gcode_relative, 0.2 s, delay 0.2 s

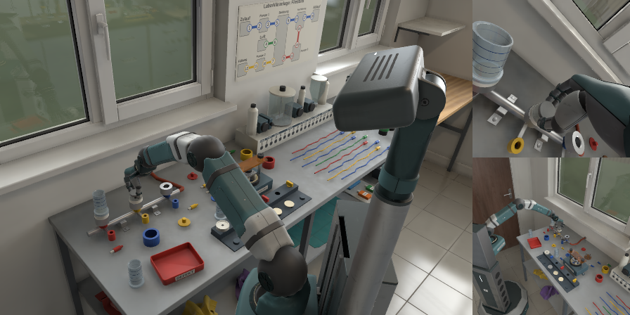R 609 -478 124, 0 0 -100, 74 -67 0, 35, tips 15 20 124, 21 70 125, 4 70 125. Base. Camera 115 641 1025, 9 -85 -53, -99 -14 5

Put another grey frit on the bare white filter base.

G91 G1 X0.9 Y0.5 Z-6.7 A0.0 B0.0 C0.0 S20.2
